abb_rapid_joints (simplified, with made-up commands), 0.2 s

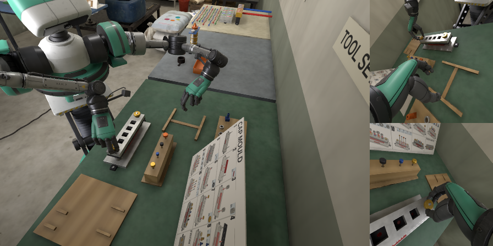R joints 129 16 -118 121 73 -78 122, 427 -3 91, 1 0 -100, 96 -29 1, 20, tips 14 29 124, 25 65 125, 6 63 125, -10 42 56, -22 42 51. L joints 60 77 -40 92 118 -94 -74, 436 366 135, -1 1 -100, 0 100 1, 63, tips 15 -8 125, 23 -85 126, 6 -86 126, -10 -40 66, -21 -39 59. Torso joints 232. Base. Camera 968 -104 702, -56 46 -70, 60 80 4
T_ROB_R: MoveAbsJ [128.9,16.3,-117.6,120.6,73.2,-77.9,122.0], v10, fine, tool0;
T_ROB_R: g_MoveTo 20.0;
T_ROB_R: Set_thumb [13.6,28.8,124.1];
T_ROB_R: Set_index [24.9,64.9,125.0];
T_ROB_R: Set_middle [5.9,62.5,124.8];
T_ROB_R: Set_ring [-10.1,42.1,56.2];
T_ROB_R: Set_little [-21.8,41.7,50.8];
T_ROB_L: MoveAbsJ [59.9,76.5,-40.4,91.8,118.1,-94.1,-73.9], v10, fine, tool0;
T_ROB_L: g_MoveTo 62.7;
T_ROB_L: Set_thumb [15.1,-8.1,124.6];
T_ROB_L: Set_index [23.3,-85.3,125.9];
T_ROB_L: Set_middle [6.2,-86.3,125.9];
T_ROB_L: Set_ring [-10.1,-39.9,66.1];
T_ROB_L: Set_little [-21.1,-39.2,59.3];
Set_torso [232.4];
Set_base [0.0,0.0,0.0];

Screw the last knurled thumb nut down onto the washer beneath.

T_ROB_R: MoveAbsJ [128.1,11.5,-116.4,115.5,79.8,-84.4,131.1], v150, fine, tool0;
T_ROB_R: g_MoveTo 5.2;
T_ROB_R: Set_thumb [21.6,57.8,112.1];
T_ROB_R: Set_index [20.9,48.9,120.0];
T_ROB_R: Set_middle [5.5,48.7,118.0];
T_ROB_R: Set_ring [-10.1,43.1,55.1];
T_ROB_R: Set_little [-21.4,41.7,50.8];
T_ROB_L: MoveAbsJ [59.9,76.6,-40.3,91.7,118.2,-94.2,-74.0], v10, fine, tool0;
T_ROB_L: g_MoveTo 62.6;
T_ROB_L: Set_thumb [15.0,-8.3,124.6];
T_ROB_L: Set_index [24.2,-86.0,125.9];
T_ROB_L: Set_middle [6.1,-86.1,125.9];
T_ROB_L: Set_ring [-10.2,-40.1,65.4];
T_ROB_L: Set_little [-20.7,-39.2,59.4];
